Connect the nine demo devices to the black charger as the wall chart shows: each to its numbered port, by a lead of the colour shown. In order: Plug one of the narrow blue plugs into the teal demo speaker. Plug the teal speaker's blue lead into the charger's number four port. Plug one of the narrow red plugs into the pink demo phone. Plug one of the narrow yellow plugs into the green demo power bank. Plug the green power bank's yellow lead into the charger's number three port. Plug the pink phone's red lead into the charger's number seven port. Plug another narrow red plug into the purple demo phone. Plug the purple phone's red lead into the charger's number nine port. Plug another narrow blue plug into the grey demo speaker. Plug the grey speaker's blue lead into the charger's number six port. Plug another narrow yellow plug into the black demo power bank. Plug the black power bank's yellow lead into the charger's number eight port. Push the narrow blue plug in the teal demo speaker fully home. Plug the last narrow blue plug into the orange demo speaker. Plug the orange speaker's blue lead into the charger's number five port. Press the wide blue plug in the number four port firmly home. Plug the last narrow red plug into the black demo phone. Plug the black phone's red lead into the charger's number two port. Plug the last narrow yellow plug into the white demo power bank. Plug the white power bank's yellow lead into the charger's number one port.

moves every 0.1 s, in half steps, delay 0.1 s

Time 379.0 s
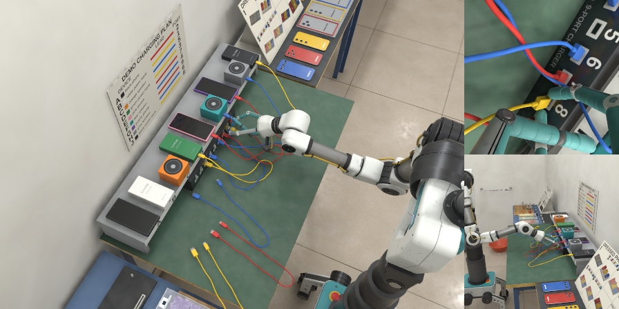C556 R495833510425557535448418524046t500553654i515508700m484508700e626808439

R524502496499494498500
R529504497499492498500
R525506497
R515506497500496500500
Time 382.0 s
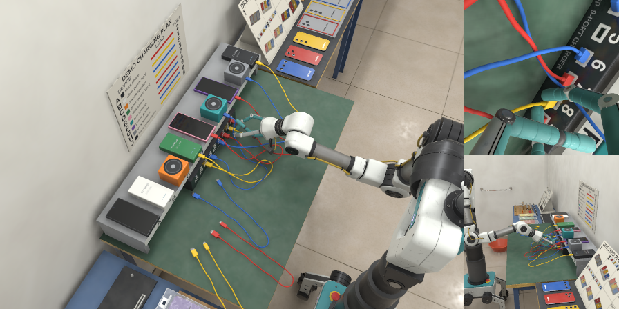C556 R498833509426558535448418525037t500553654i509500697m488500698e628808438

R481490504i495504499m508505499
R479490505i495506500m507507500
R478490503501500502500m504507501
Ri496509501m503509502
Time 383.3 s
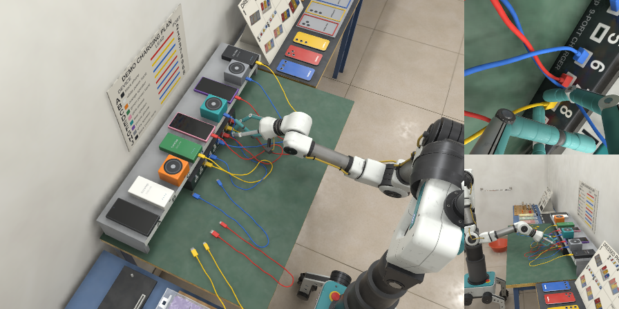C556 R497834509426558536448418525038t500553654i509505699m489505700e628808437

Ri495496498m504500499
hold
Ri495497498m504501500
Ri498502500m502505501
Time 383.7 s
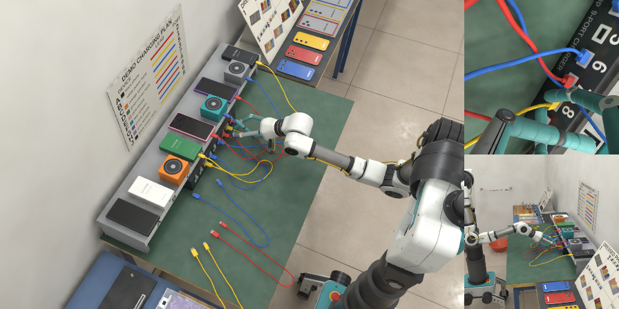C556 R498834509426557536448418525036t500553654i507503698m490506700e629808437

Ri497501499
Ri506503499m493503499
Ri507501498m493501498
Rm493500498
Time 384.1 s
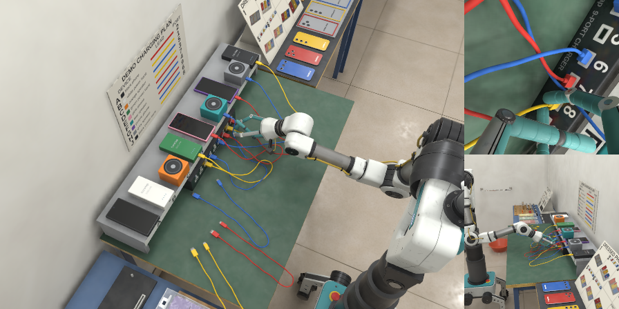C556 R498834509426557536448418525041t500553654i509505697m487509700e629808437

Ri508504501m497501500
Ri505504503
Rm500501501
hold
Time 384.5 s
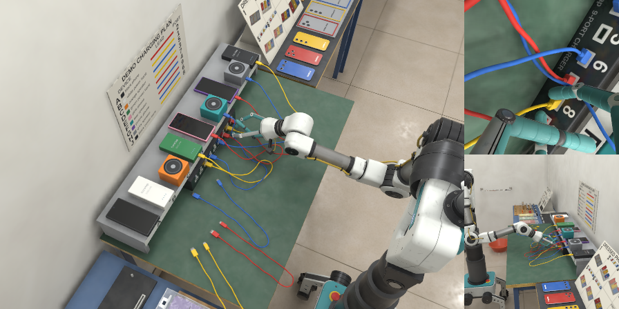C556 R498834509426557536448418525049t500553654i517509699m482510699e629808437

Ri500501501
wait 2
R514484495
R529468492
R551454487
R565448482
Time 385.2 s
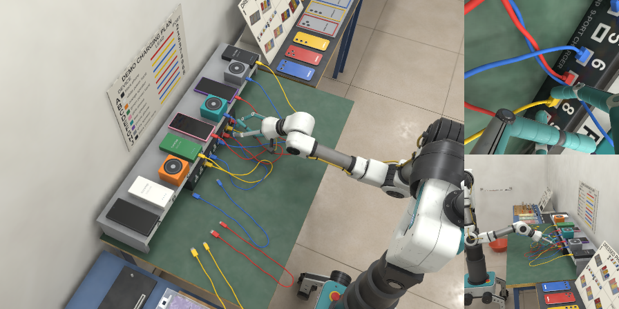C556 R501831508426558536448418525049t500553654i517510699m482510699e633808437

R572442475501500502500e565496492
R570434471e563494489
R560422467502500503500
R543414468503500505500
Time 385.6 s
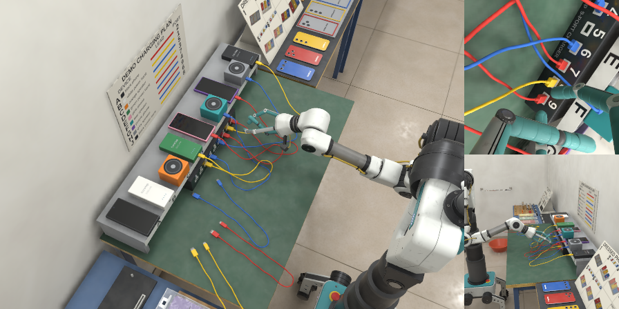C556 R512821504426557536449418525049t500553654i517510699m482510699e643807435

R507414476
R474420486
R445436501
R434456509
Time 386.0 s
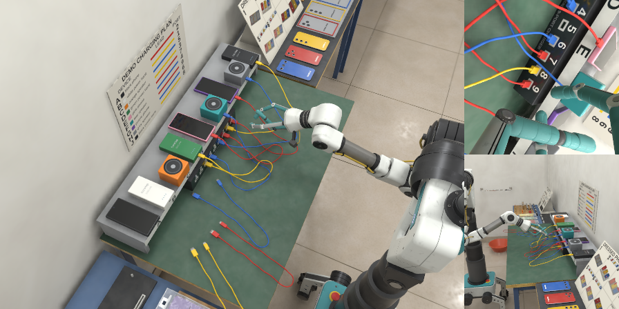C556 R513807501425555537451416524049t500553654i517510699m482510699e639807438

R437476514
R447490514
R468498510
hold
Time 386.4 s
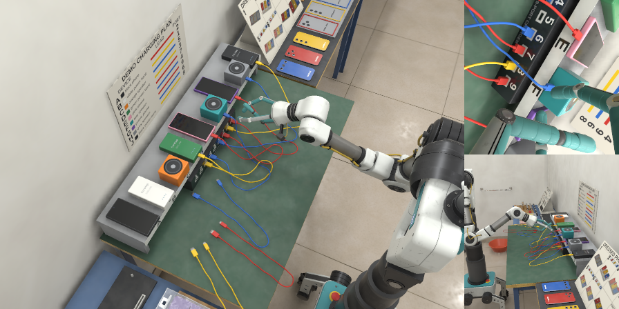C556 R503804504425555537450416524049t500553654i517510699m482510699e629806443

hold
hold
R485508503499500498500
R471520510498500497500
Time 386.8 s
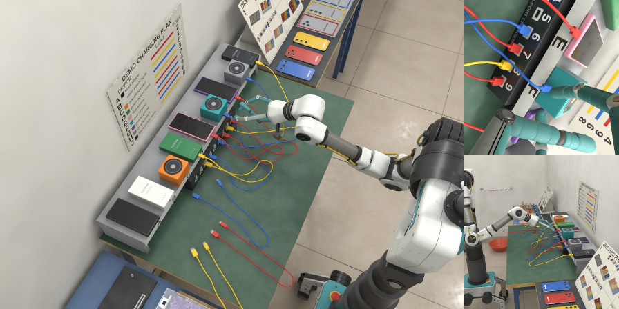C556 R501804504425555537451416524049t500553654i517510699m482510699e628806443

R463528513
R466530514498502497500
R475526510
R483520504
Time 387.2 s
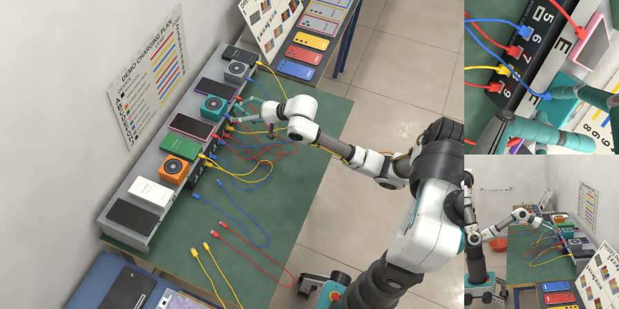C556 R496809507426557536449418525049t500553654i517510699m482510699e623806444

R493514500
hold
hold
R501498497
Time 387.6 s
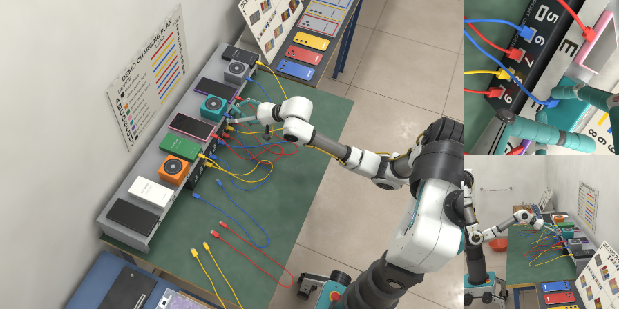C556 R494812507426557536449418526049t500553654i517510699m482510699e622806443

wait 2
Ri494497499m506497499
hold
Ri494497499m506497499
Ri495497499m505497499
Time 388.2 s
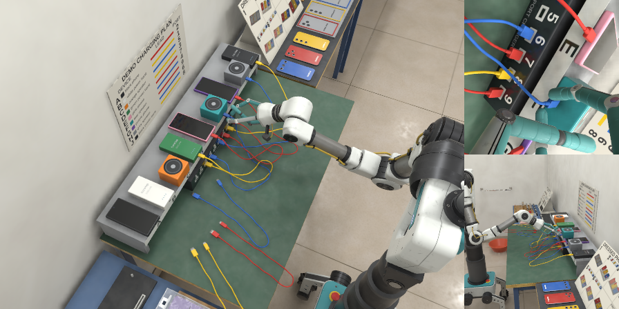C556 R494812507426557536449418526042t500553654i512507699m488507699e622806443

Ri495497499m505497499
Ri495497499m505497499
Ri495497499m505497499
Ri494497498m506498498
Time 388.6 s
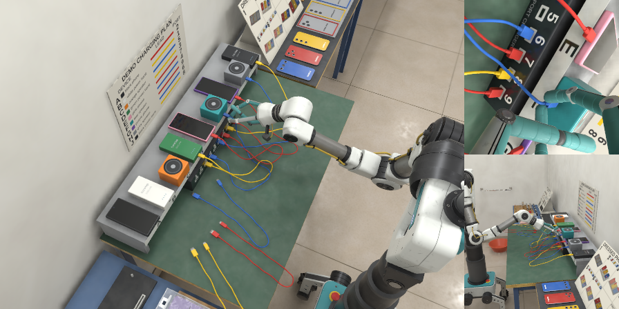C556 R494812507426557536449418526036t500553654i509505698m491504698e622806443

Ri493496497m508498497
Ri492497497
Rm509499497
Ri491498497m509500497
Ri491499497m510500497
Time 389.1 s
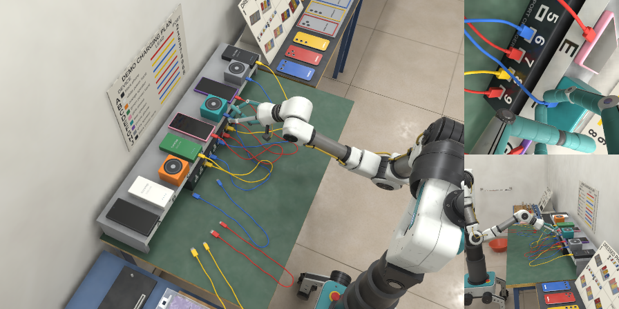C556 R494812507426557536449418526036t500553654i509504698m491505698e622806443

hold
R501496497
R499492498
R496490501
R492488503
R489490502
R488492501
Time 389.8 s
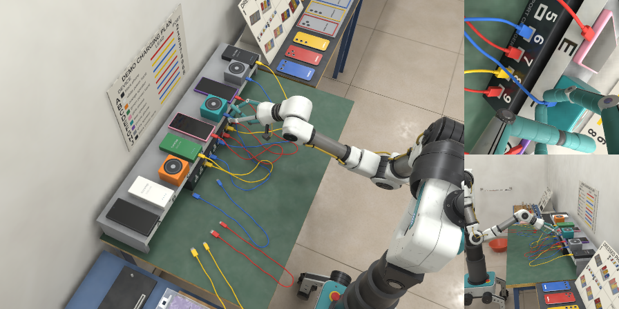C556 R494811508427557536449418526035t500553654i509503698m492503698e621805444

R488492501
hold
hold
hold
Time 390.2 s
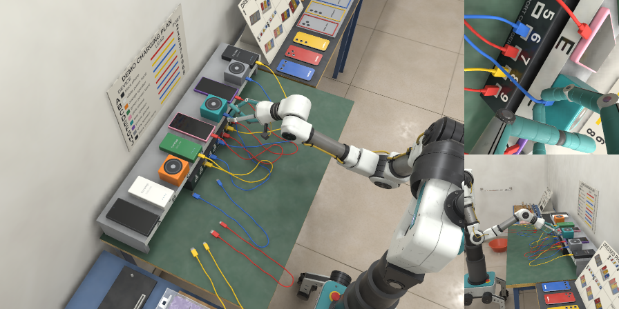C556 R493810508427558536449418526035t500553654i509500697m491501697e620805445

hold
R491494501
R487494502
R487494502
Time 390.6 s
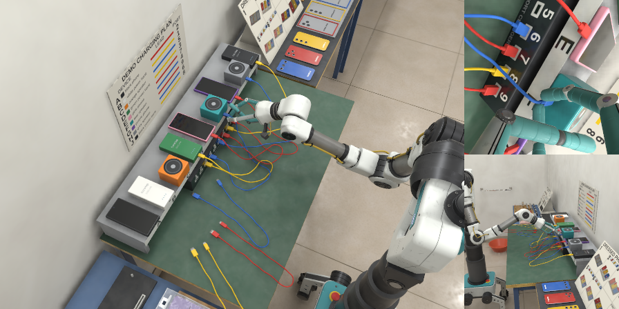C556 R493810508427558536448418526035t500553654i509499697m491500697e620805445

hold
Rm508504499
R491496501
Ri492506499m508505499
hold
R496498501
R501500497m506505500
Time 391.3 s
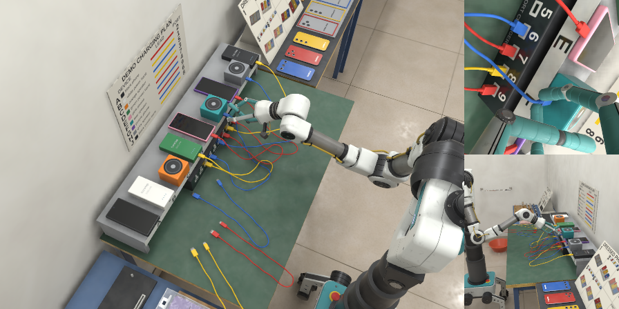C556 R492810508427558536448418526035t500553654i508498696m491498696e619805445

R507502495
R512504492
R512504492
R508500494i492501498
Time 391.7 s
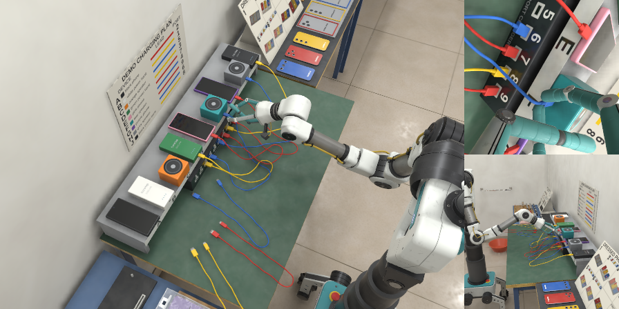C556 R493811508427557536449418526035t500553654i508503698m490503698e621806444

R505498497i492498497m507499498
Rm507499498
Rm507500498
hold
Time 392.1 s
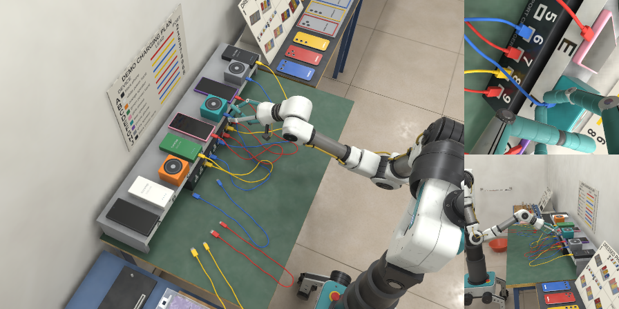C556 R494811508426557536449418526036t500553654i508504698m490505699e622806444

Ri507504499m493504500
Ri505503498m494503498
Ri505503498
Ri507504501m495503500
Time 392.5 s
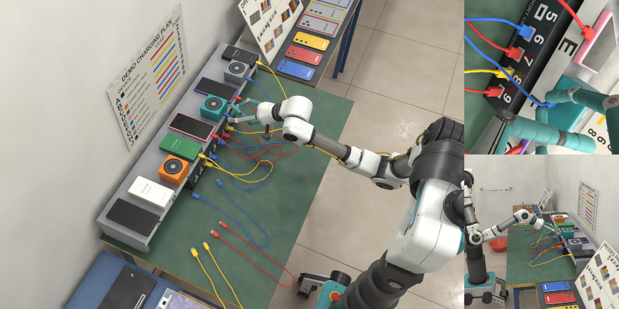C556 R494811508426557536449418526043t500553654i512507696m485507697e622806444

Ri505503503m497502502
Ri503501503
Ri500500502m501500502
Rm501500501
hold
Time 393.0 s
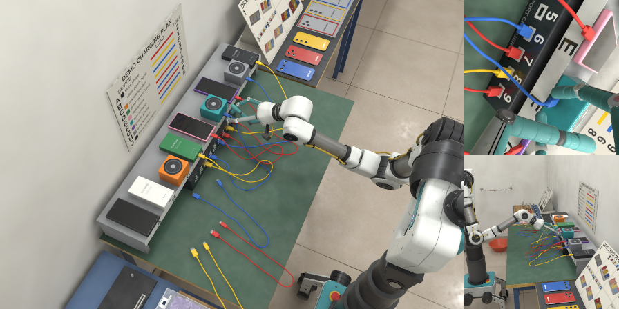C556 R494811508426557536449418526049t500553654i517510699m483510700e622806444

hold
R521482488
R540468473
R547462441502506499500
R537470409503514501500
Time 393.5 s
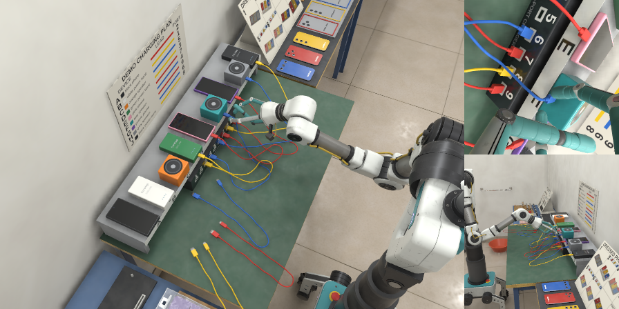C556 R499807504427557537449418526049t500553654i517510699m483510700e626806442

R519486378501522502500
R504496364501526502500
R494502356501528502500
R489506357502530503500
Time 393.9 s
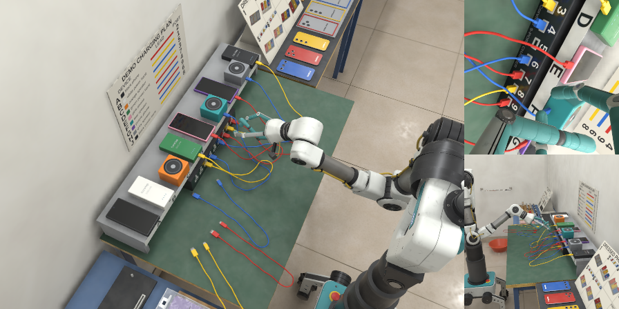C556 R501806483432556547454417532049t500553654i517510699m483510700e623811420

R488510355502530503500
R488516358504530502500
R483526362503530501500e485490396
R476540366503528501500e486494454
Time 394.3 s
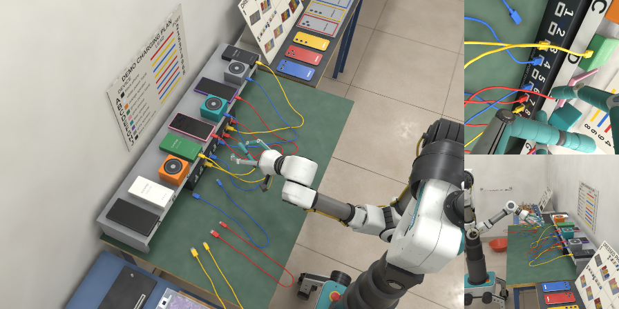C556 R499810459441555559461417539049t500553654i517510699m483510700e618811395

R474550377501526502500e482498491
R473554390501524502500e475498513
R479548413501520502500e470498520
R484538434500514500500e470498523
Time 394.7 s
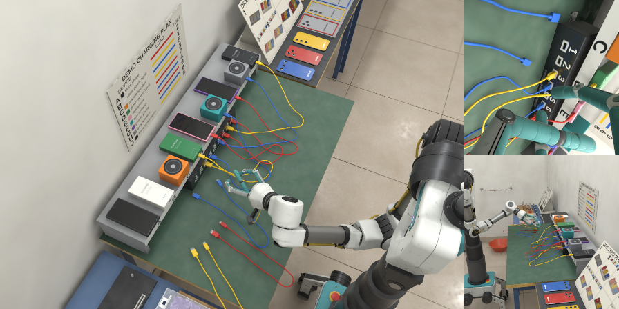C556 R495818440450554568468416544049t500553654i517510699m483510700e614810395

R491522462500508500500e480500516
Re490500510
hold
R502498496
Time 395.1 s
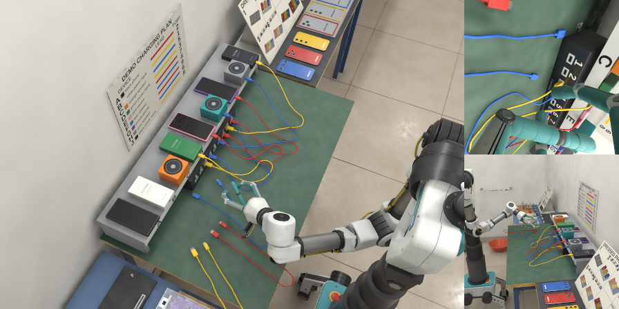C556 R494821436453554570469416545049t500553654i517510699m483510700e612810398

hold
hold
R493514515
R484532533
R475546549
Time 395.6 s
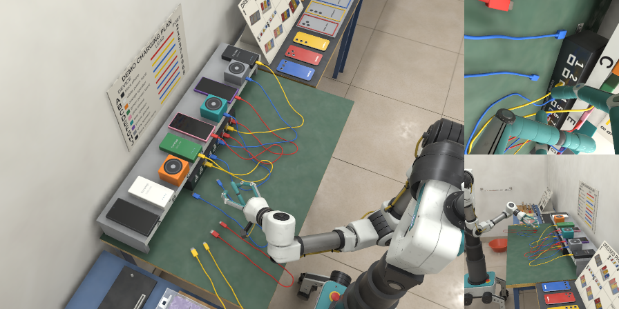C556 R493824438453554569469416545049t500553654i517510699m483510700e612810399

R472552555
R473550552
R472546548
R472542541
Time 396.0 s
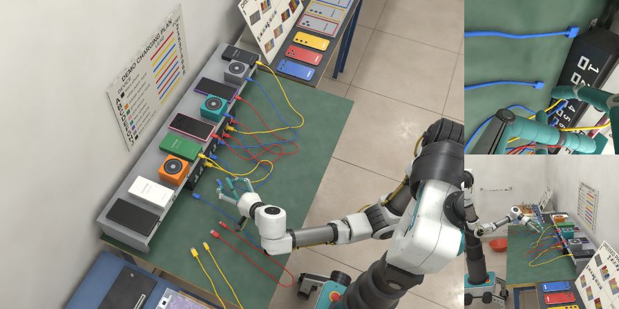C556 R488833448453554570469416545049t500553654i517510699m483510700e609811404

R475540534
R483534524
R490528514
R495516506
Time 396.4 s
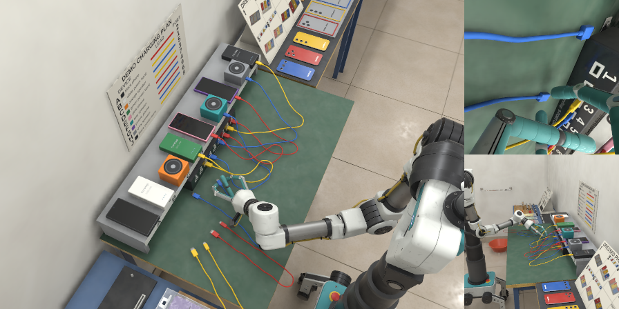C556 R484840453453554570469416545049t500553654i517510699m483510700e607810408

hold
hold
hold
Ri496497501m505498501
hold
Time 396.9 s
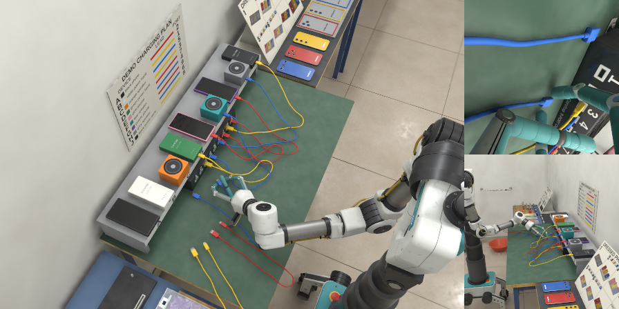C556 R484841453453554569469416545048t500553654i516509700m484509700e607810408

Ri495497500m506497500
Ri493496499m506496499
Ri493496499m506496499
Ri493496499m507495498
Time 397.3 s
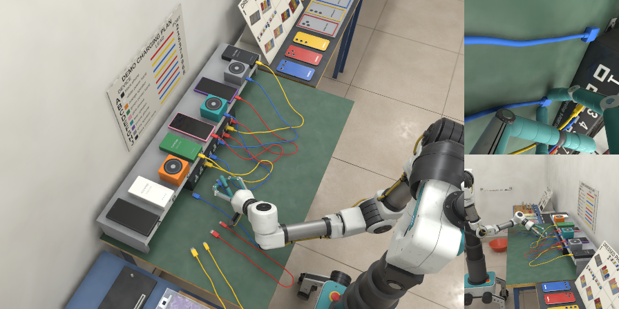C556 R484840453453554569469416545041t500553654i511507701m489507701e607810408

Ri492495498m508494498
Ri491495497m509494497
Ri490494496m510494496
hold
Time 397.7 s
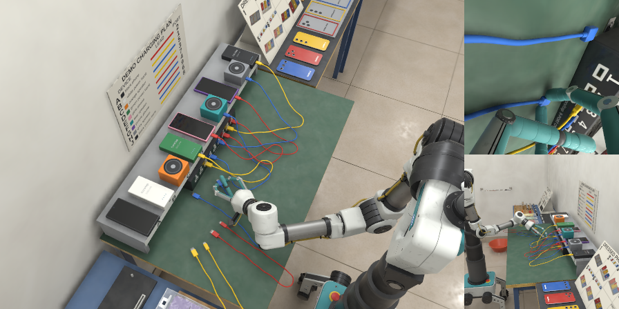C556 R484840453453554569469416545039t500553654i511506701m489506701e607810408

Ri490495496
Ri489496496
hold
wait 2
R501486497i494498498m506497498
